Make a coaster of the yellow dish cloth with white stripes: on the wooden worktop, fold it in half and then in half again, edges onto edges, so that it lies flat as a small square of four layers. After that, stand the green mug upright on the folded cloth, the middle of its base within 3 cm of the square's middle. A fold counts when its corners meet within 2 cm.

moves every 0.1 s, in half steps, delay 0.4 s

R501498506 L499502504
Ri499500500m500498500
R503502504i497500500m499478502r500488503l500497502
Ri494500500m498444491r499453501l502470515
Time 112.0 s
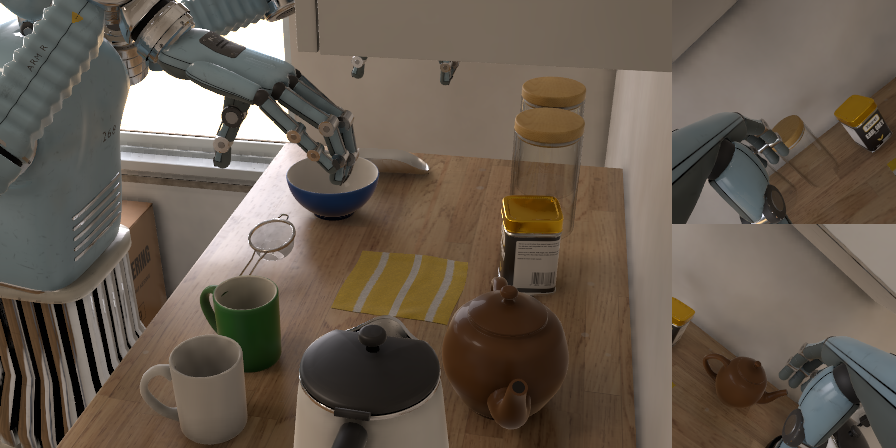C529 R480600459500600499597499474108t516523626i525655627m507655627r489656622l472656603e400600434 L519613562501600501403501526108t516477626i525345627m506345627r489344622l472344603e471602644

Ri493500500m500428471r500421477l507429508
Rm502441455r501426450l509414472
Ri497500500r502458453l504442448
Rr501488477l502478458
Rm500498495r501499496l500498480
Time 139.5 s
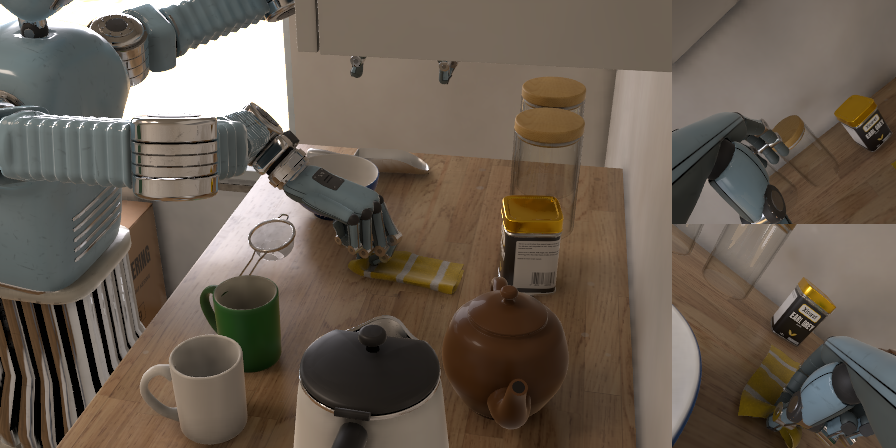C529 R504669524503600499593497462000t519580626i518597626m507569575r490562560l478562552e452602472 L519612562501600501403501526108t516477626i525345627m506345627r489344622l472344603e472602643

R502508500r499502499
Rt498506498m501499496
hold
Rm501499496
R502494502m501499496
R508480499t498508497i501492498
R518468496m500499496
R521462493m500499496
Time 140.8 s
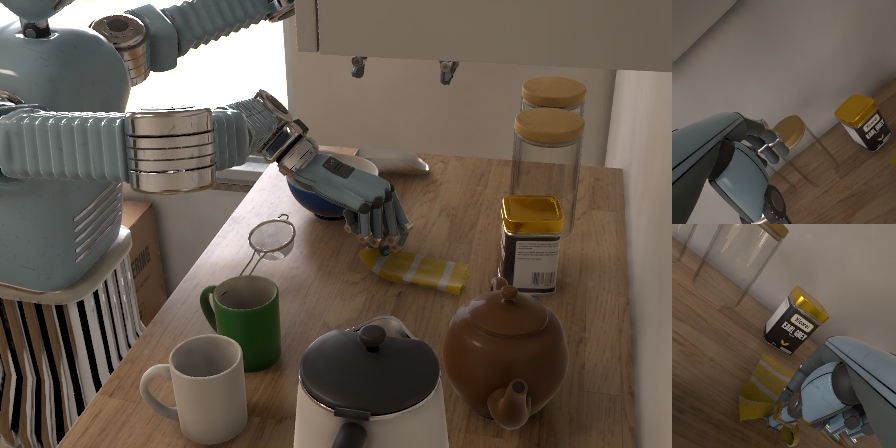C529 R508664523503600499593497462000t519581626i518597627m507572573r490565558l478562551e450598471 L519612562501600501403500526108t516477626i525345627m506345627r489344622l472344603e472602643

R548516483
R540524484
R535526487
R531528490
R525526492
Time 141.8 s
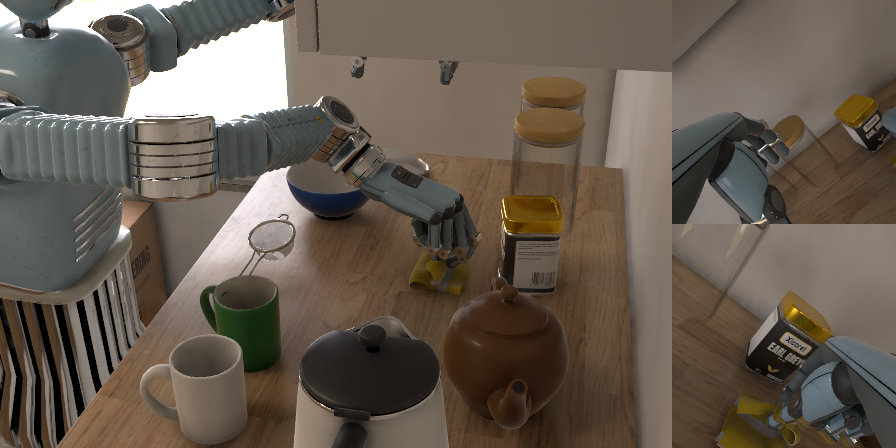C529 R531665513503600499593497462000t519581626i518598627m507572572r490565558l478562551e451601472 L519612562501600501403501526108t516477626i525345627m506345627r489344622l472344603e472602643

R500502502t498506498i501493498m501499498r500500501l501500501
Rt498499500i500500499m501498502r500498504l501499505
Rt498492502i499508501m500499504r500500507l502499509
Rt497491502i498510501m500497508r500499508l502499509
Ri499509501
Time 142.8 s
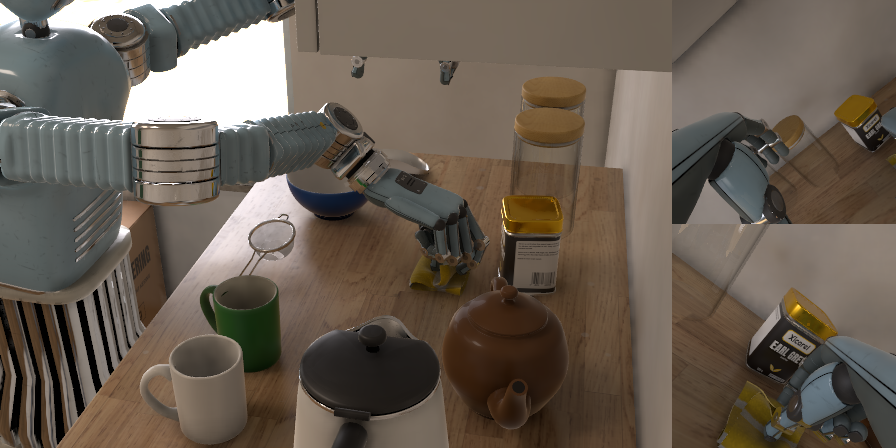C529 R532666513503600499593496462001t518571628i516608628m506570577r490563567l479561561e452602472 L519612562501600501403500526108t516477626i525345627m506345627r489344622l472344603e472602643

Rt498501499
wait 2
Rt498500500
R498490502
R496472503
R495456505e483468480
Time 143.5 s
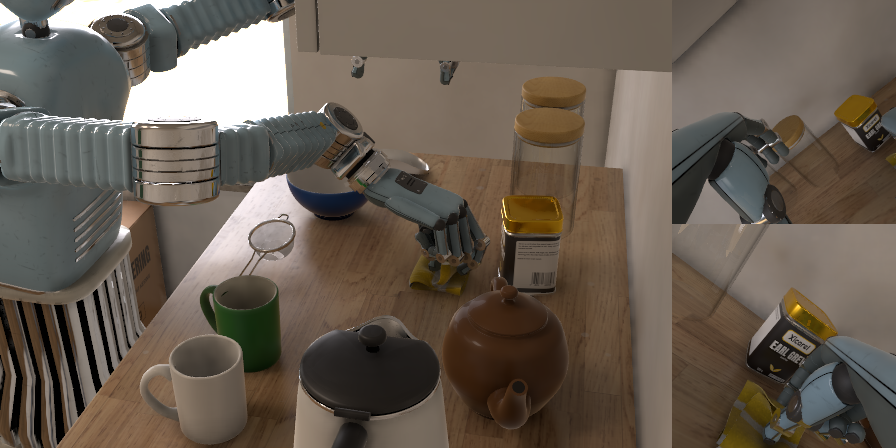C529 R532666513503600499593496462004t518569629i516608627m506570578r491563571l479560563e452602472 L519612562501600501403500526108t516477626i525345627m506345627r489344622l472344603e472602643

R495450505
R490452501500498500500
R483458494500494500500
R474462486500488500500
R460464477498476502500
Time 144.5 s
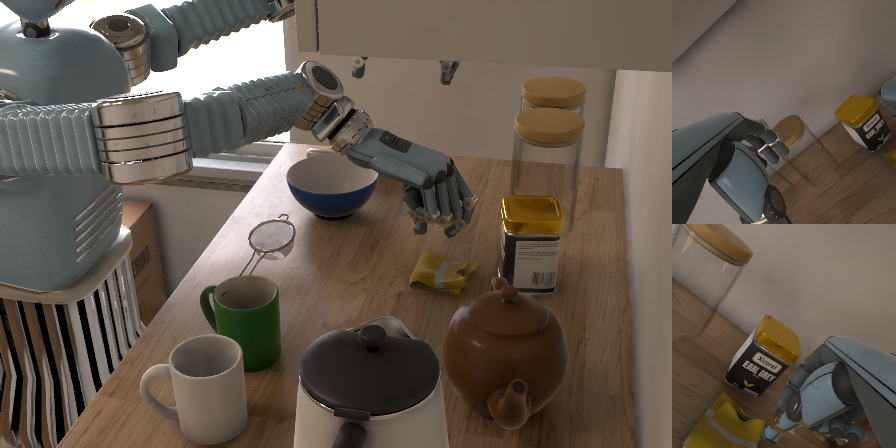C529 R526648510503600499596497472004t518569629i516609627m506570578r491563571l479560563e443592463 L519613562501600501403500526108t516477626i525345627m506345627r489344622l472344603e472602643

R432482463501464504500
R436494465501464504500
R438500464500466502500
R434504463500466502500
R428508462501466504500
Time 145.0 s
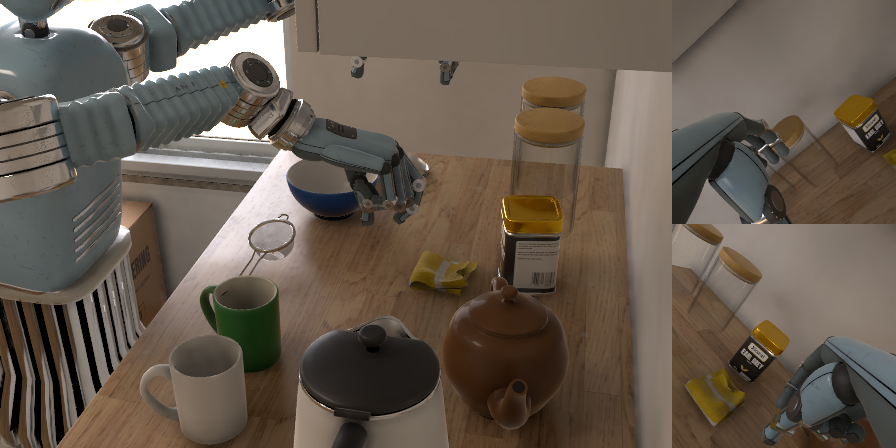C529 R507637498503600500600497504004t518569629i516609627m506570578r491563571l479560563e417585444 L519612562501600501403500526108t516477626i525345627m506345627r489344622l472344603e472602643

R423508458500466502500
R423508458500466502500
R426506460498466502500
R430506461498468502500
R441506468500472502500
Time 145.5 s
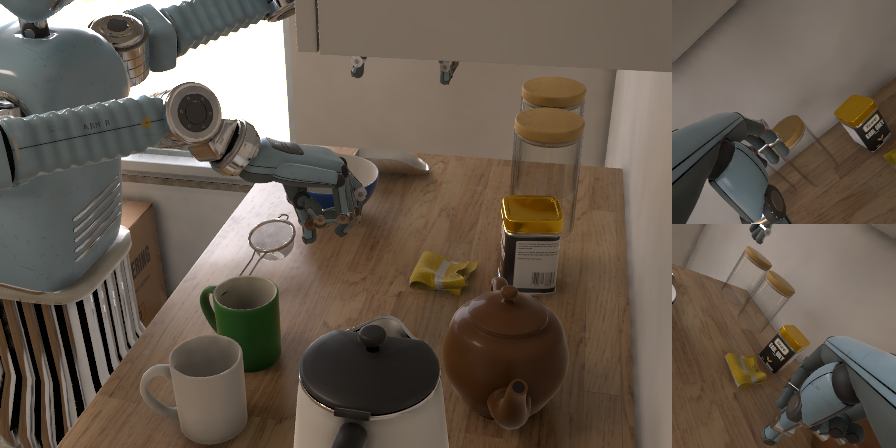C529 R488637487501600500593499536004t518569629i516609627m506570578r491563571l479560563e390587436 L519612562501600501403500526108t516477626i525345627m506345627r489344622l472344603e472602643

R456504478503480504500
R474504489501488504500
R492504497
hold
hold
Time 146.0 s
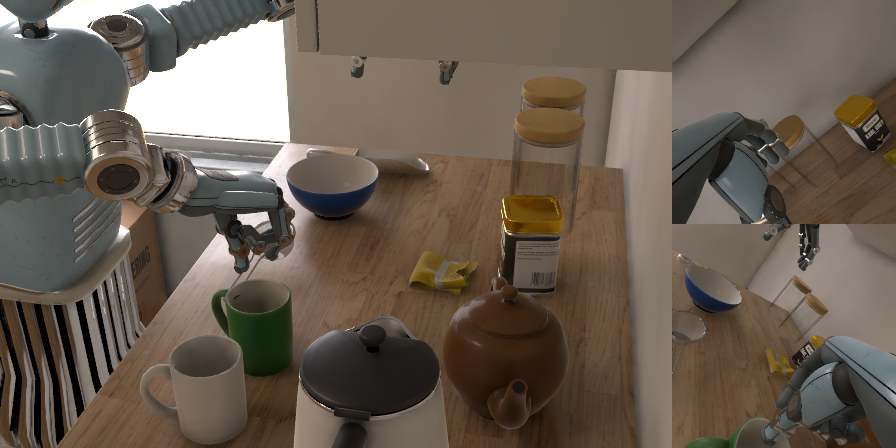C529 R468638475502600500578499563004t518569629i516609627m506570578r491563571l479560563e369588436 L519612562501600501403500526108t516477626i525345627m506345627r489344622l472344603e472602643

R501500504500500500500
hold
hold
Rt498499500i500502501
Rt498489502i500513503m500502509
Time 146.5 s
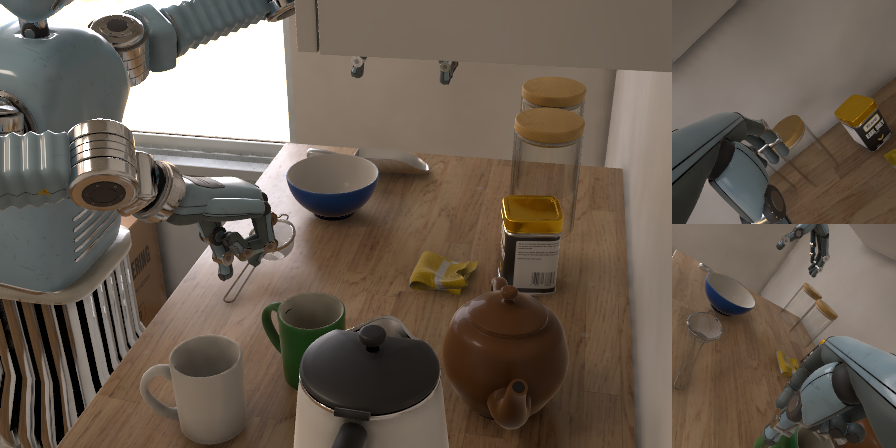C529 R465639473500600500574500567004t518569629i516609627m506570578r491563571l479560563e367588437 L519612562501600501403501525108t516477626i525345627m506345627r489344622l472344603e472602643

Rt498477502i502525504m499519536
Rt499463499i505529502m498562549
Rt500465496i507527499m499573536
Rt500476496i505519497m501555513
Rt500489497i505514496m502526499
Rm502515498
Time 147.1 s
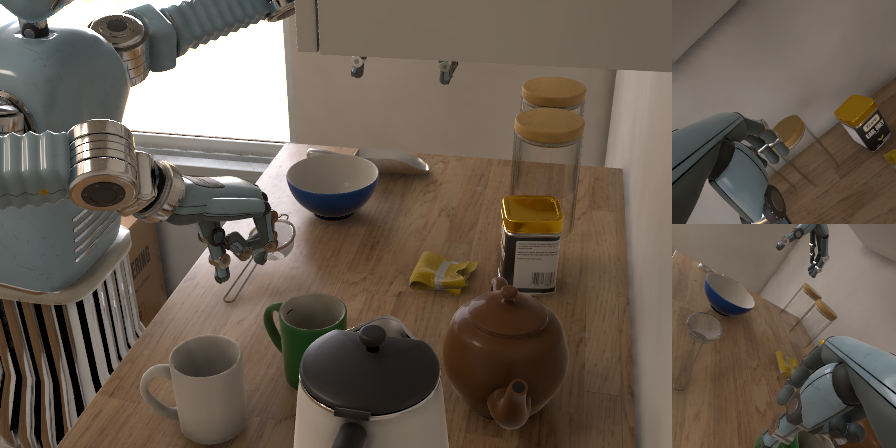C529 R465638473500600500574499567015t517563630i516617630m506571584r491563571l479560563e367588437 L519612562501600501403501526108t516477626i525345627m506345627r489344622l472344603e472602643

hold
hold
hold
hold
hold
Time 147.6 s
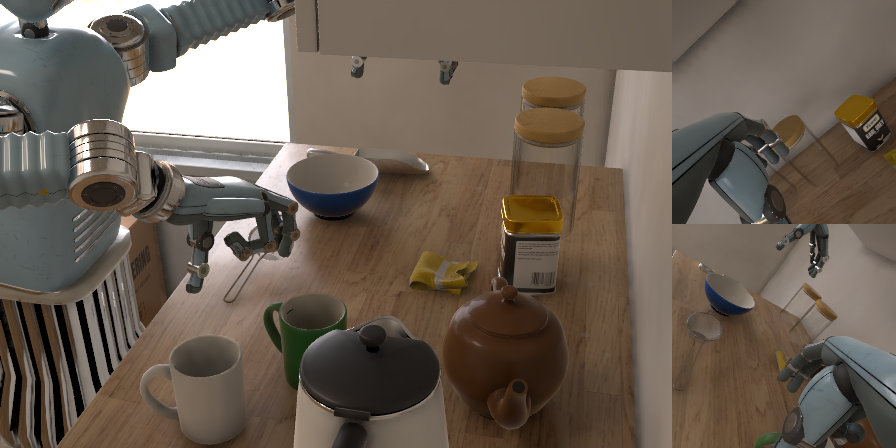C529 R465638473500600500574499567108t516522627i525654628m507650629r491563571l479560563e367588437 L519612562501600501403501526108t516477626i525345627m506345627r489344622l472344603e472602643

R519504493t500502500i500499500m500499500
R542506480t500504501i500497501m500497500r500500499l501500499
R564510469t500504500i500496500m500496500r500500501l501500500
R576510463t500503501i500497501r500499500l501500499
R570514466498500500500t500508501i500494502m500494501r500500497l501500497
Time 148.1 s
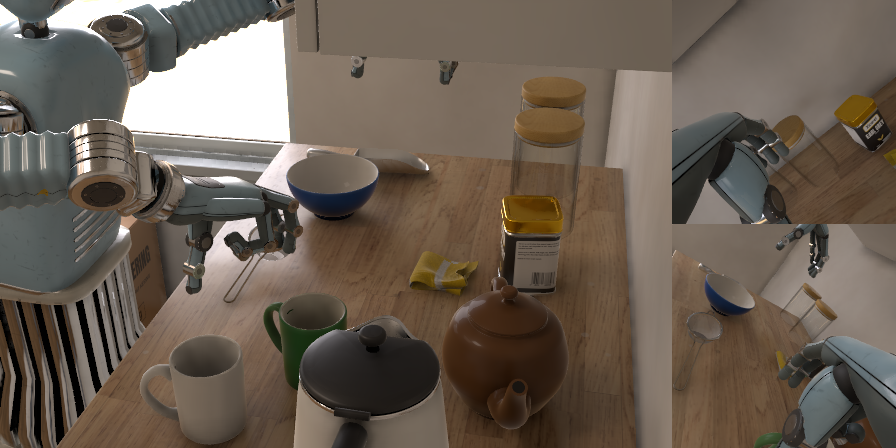C529 R465638473500600500574499567108t516523626i526655627m507655628r491563571l479560563e367588437 L519612562501600501403501526108t516477626i525345627m506345627r489344622l472344603e472602643

R555520474t500501500i500499500m500499500r499500500l501500500e550504499
R532532485498500500500t500506500i500495500m500495500r500500498l500500498e530504500
R514542496t500496499i500502498m500502499r500500502l500500502e510514497
R502548502e499514496
R499540504t500496499e495512497
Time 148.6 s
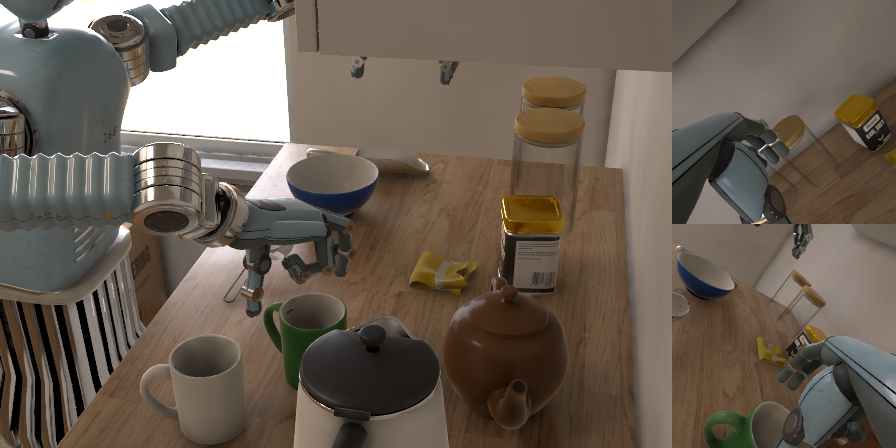C529 R483641463499600501574500567102t516530628i525649629m507649628r491563569l480560561e383590434 L519612562501600501403501525108t516477626i525345627m506345627r489344622l472344603e472602643

R499522504
hold
hold
hold
hold
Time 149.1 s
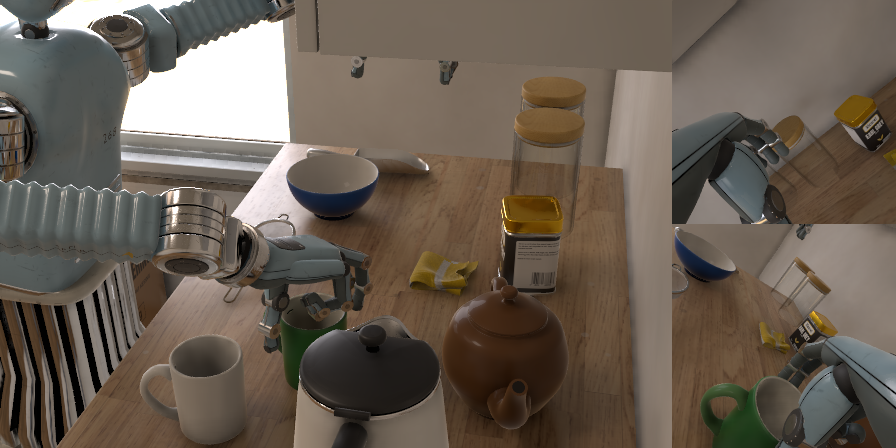C529 R486652461499600500574501567106t516528627i525650627m507650627r491563571l479560563e389592434 L519612562501600501403501526108t516477626i525345627m506345627r489344622l472344603e472602643

hold
R499500506
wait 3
Rt500504502i500488500m500488500
Rt500510502
Rt500510500i500488500m500488500
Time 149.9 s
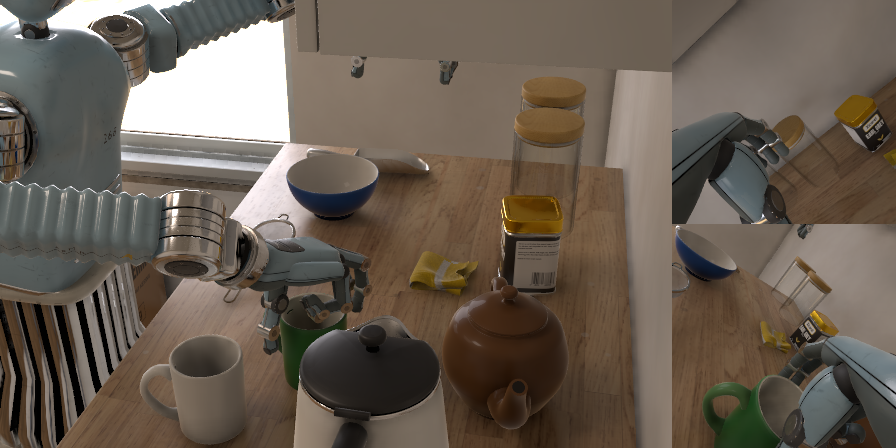C529 R486652461500600500574500567106t516528626i525650627m507651627r491563571l479560563e389592434 L519612562501600501403501526108t516477626i525345627m506345627r489344622l472344603e472602643

Rt500512499i500489500m500488500
Ri500495500m500495500
Rt500504500i500499500m500499500
Rt500500502i500498500m500499500
Ri500494501m500494500r500500497l501500497
Rt501507499i499488501m500488500r500499496l501500496
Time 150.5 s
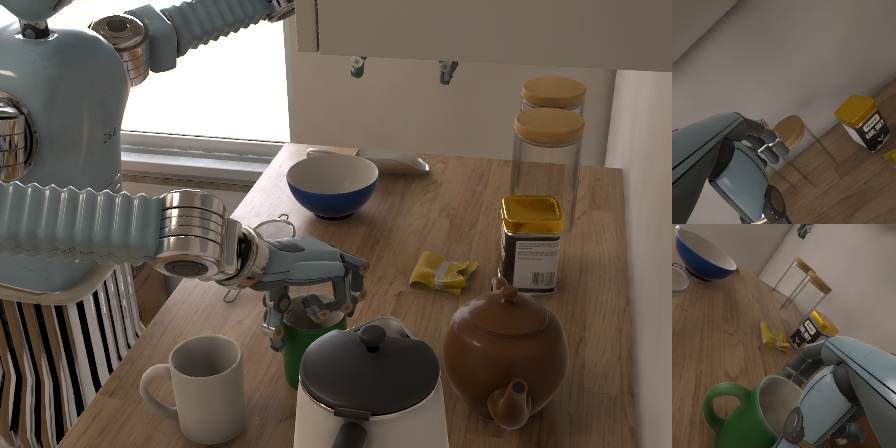C529 R486652461500600500574500567083t516537628i525637627m507637627r491563571l479560563e389592434 L519612562501600501403501526108t516477626i525345627m506345627r489344622l472344603e472602643

Rt501511500i499487501
R501490506r499500496l501500496
R501468508t500512501r499500496
R508450515r500500496l501500497
R520444527r500500496l501500497
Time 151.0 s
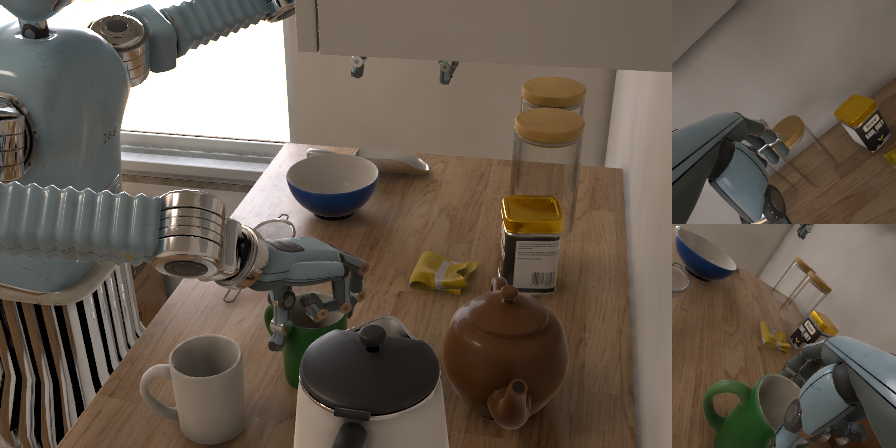C529 R486652461500600500574500567084t516535628i526635627m507634627r491563569l479560560e389592434 L519612562501600501403501526108t516477626i525345627m506345627r489344622l472344603e472602643

R534456544
R551476557r499500497l500500497
R558488569
R563494574m500488499r499501498l500501498e557496514
R565496576e561494520
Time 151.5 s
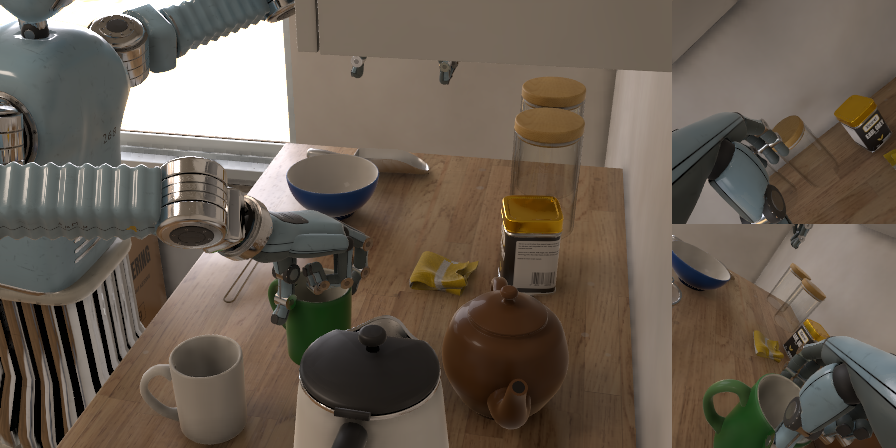C529 R488643464500600500574500567084t516535627i526635627m507635628r491562563l479561555e390590435 L519612562501600501403501526108t516477626i525345627m506345627r489344622l472344603e472602643

R566498578e562502522
R566498578i499488500r500502498l500501499e562504526
R566498578e561504530
R566496578e559504534
R565496576e558504538
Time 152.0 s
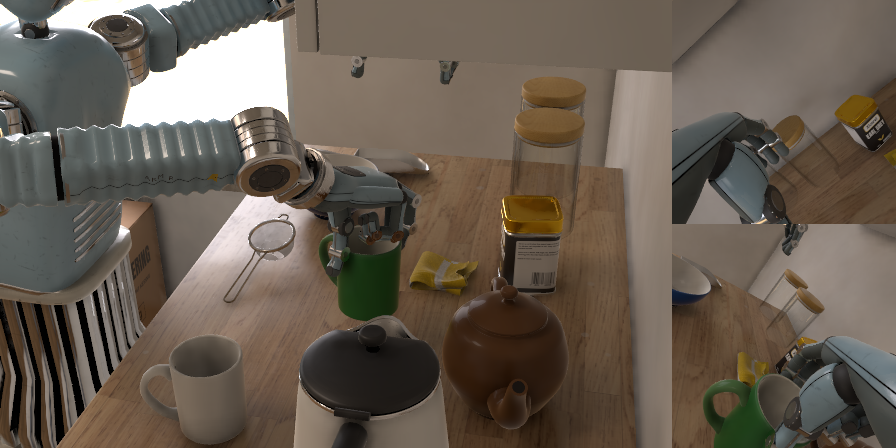C529 R505639481499600500574501567084t516535627i526635627m507635628r490562560l478562552e409588439 L519612562501600501403501525108t516477626i525345627m506345627r489344622l472344603e472602643

R558498569e552506537
R548500556e538510529
R534510542e522516515
R522522529e511518505
R511534519
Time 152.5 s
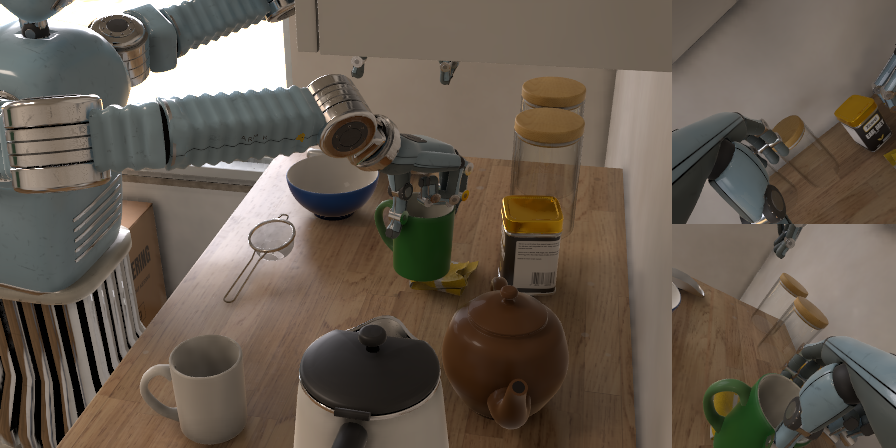C529 R523639502499600499574501567084t516535627i526636627m507635628r490564558l478563551e430586452 L519612562501600501403501526108t516477626i525345627m506345627r489344622l472344603e472602643

R501536510
R499528506
R499512504
hold
hold
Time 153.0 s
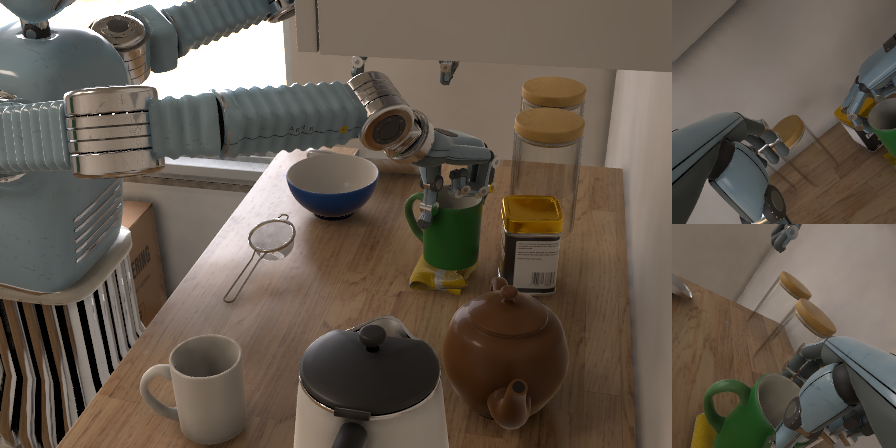C529 R533644512499600500574501567084t516535627i526636627m507635628r490564558l478563551e440589460 L519613562501600501403500526108t516477626i525345627m506345627r489344622l472344603e472602643

Rt500512501m500488498r499501499
hold
hold
R497504505
R494508503
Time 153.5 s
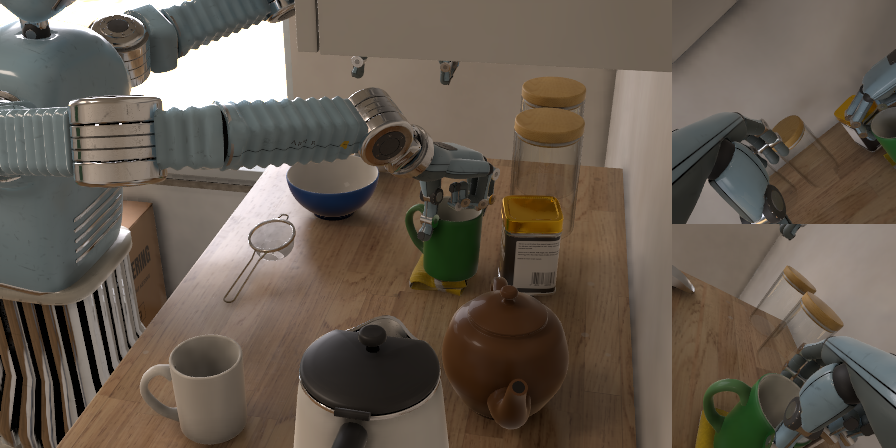C529 R533647512499600500574501567084t516535627i526636627m507635628r490564558l478563551e440591460 L519612562501600501403500526108t516477626i525345627m506345627r489344622l472344603e472602643

R492510503
R492508503
R494508503
R494510503
R494510503
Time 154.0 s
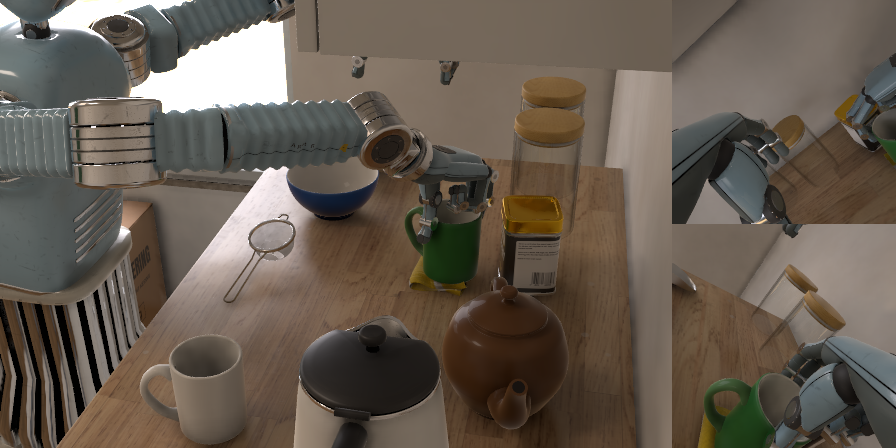C529 R532649512499600500574501567084t517536627i526637627m507636627r490564557l478563551e440591459 L519613562501600501403500526108t516477626i525345627m506345627r489344622l472344603e472602643

R496510503
R499510504
hold
R498498502 L501502504
hold
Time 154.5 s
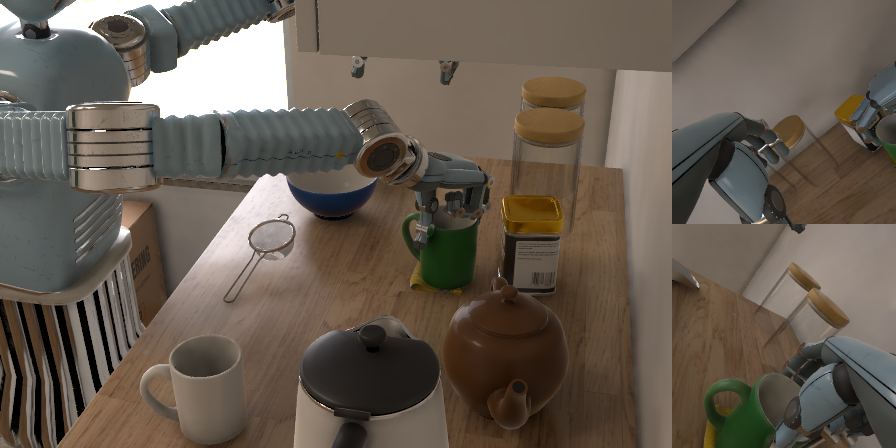C529 R531651512500600500574500567084t517536627i526637627m507636627r490564557l478563551e439592458 L519612562501600501403500526108t516477626i525345627m506345627r489344622l472344603e472602643

R499502504500500500500
hold
hold
L499502504
Rt499507504i499492501m500493500
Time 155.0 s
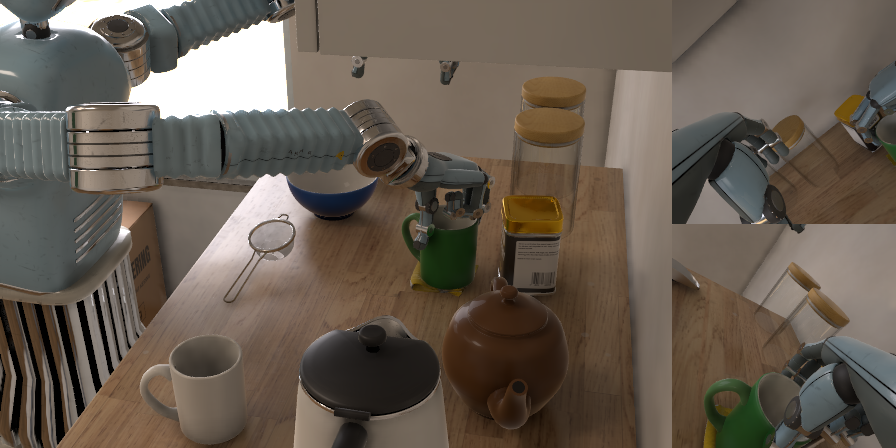C529 R531651512500600500574500567084t517536627i526637627m507636627r490564557l478563551e439592458 L519612562501600501403500526108t516477626i525345627m506345627r489344622l472344603e472602643

R499502504t500501501i500499500m500499500
Rt500498499i500503500m500503500
Rt500494498i500506500m500506500
Rt500494500i500511500m500511500r500500502l500500502
Rt501495498m500510500r500499506l501498504
Rt500495498i500505500m500506500r500499509l502498508
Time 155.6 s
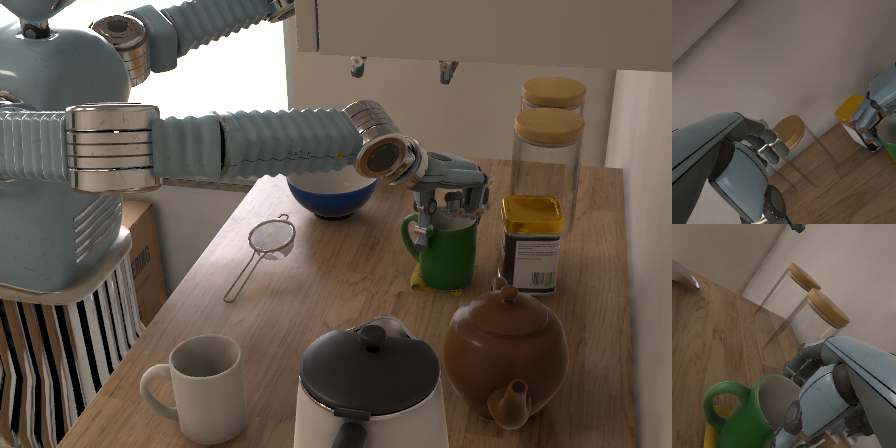C529 R531651512500600500574500567081t516538630i526635627m507635627r490564557l478563551e439592458 L519612562501600501403500526108t516477626i525345627m506345627r489344622l472344603e472602643

Rt500499499m500501500r500500506l501499504
R498492502r500500503l501500502
R498472502r500500503l501500502
R496452503l501500502
R494442503t500501499r500500503l501500502
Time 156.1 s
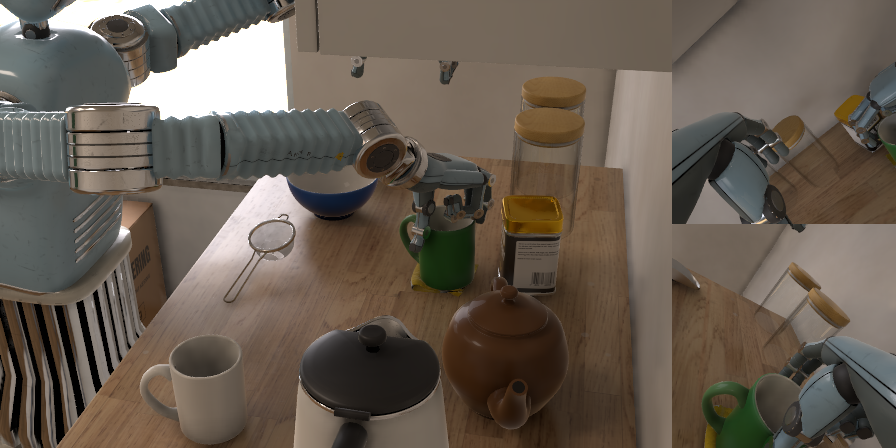C529 R531651512500600500574500567103t517528626i526648627m507648627r490563563l478561556e439592458 L519612562501600501403500526108t516477626i525345627m506345627r489344622l472344603e472602643

R489444495r500500503l501500502
R477450483
R461458469r500500502l501500502e446480459
R443464456
R432466447r500500501
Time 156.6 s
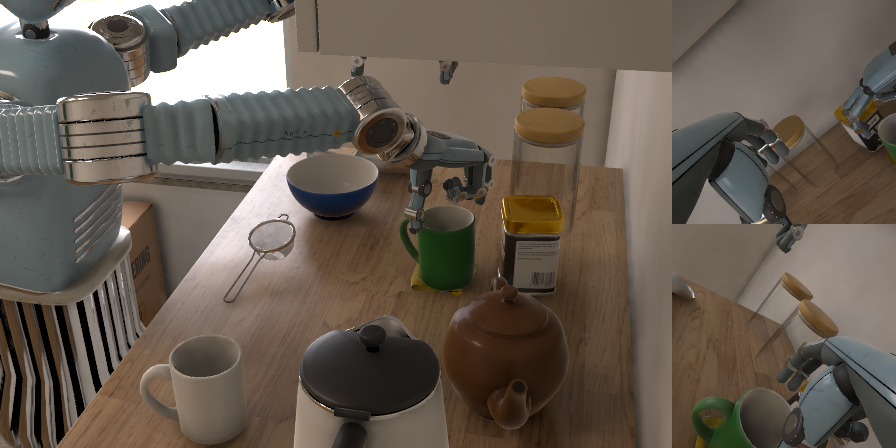C529 R531642512500600500574500567102t517530627i526647627m507648627r490563568l479561560e438588458 L519612562501600501403501526108t516477626i525345627m506345627r489344622l472344603e472602643

R429466443
R432468445
R434470449
R443474457e427500468
R457480468
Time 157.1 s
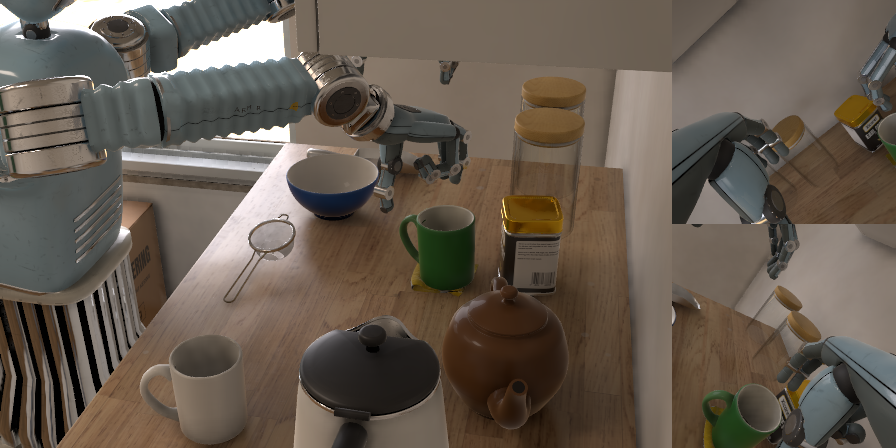C529 R521631503500600500574500567100t517531626i526647627m507648627r490563571l479560563e425583450 L519612562501600501403500526108t516477626i525345627m506345627r489344622l472344603e472602643

R473488482
R489498493 L501504504
hold
hold
hold
